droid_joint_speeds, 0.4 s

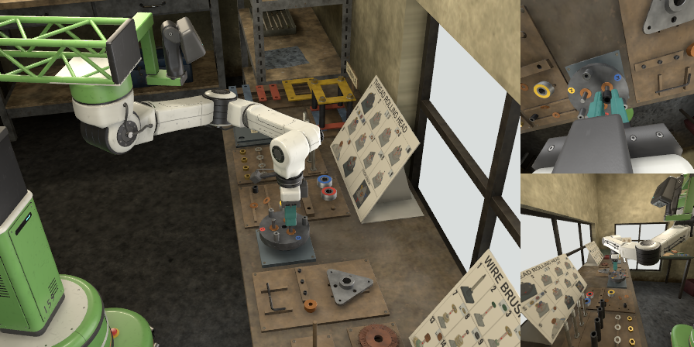R joints -64 73 88 105 -74 -96 -51, 753 70 924, 0 0 -100, 20 -98 0, 17. Torso joints 429. Base. Camera 944 -1156 1962, -17 80 -58, 98 18 -5

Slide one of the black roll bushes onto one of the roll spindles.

[0.00, -0.03, 0.04, -0.01, 0.06, 0.03, 0.01, 1.00, 0.000, 0.000, 0.000, 0.000]
